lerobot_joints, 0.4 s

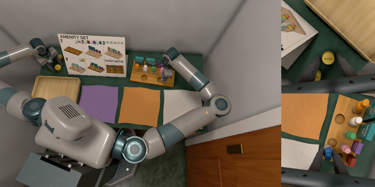R joints 89 47 -87 109 -90 92 -47, 574 -246 115, 0 1 -100, 94 33 0, 31. L joints 71 87 -84 119 -97 79 -80, 424 514 25, 0 0 -100, -92 39 0, 60. Torso joints 631. Base. Camera 57 -270 1161, 32 12 -94, 35 -94 0
{"right_j1.pos": 89.1, "right_j2.pos": 47.0, "right_j3.pos": -87.4, "right_j4.pos": 109.3, "right_j5.pos": -89.7, "right_j6.pos": 91.7, "right_j7.pos": -47.4, "right_grip.pos": 24, "left_j1.pos": 71.2, "left_j2.pos": 86.6, "left_j3.pos": -84.0, "left_j4.pos": 118.8, "left_j5.pos": -97.3, "left_j6.pos": 79.2, "left_j7.pos": -80.2, "left_grip.pos": 47, "t1.pos": 631.3, "forward.pos": 0.0, "left.pos": 0.0, "turn_left.pos": 0.0}

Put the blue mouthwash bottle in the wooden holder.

{"right_j1.pos": 87.9, "right_j2.pos": 44.7, "right_j3.pos": -87.4, "right_j4.pos": 96.4, "right_j5.pos": -91.0, "right_j6.pos": 90.9, "right_j7.pos": -52.4, "right_grip.pos": 22, "left_j1.pos": 71.2, "left_j2.pos": 86.6, "left_j3.pos": -84.0, "left_j4.pos": 118.8, "left_j5.pos": -97.3, "left_j6.pos": 79.2, "left_j7.pos": -80.2, "left_grip.pos": 47, "t1.pos": 631.3, "forward.pos": 0.0, "left.pos": -0.1, "turn_left.pos": 0.0}
